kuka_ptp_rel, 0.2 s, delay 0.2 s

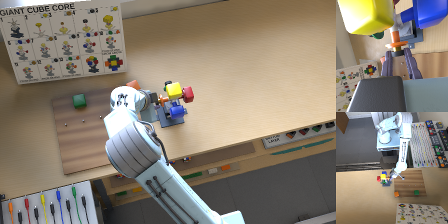R joints -38 49 -29 103 -47 36 141, 611 55 158, 30 -57 -76, -93 1 -37, 24. Torso joints 553. Base. Camera 82 234 1336, 36 -16 -92, -28 -96 6

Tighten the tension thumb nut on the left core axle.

GRIP(39.1)
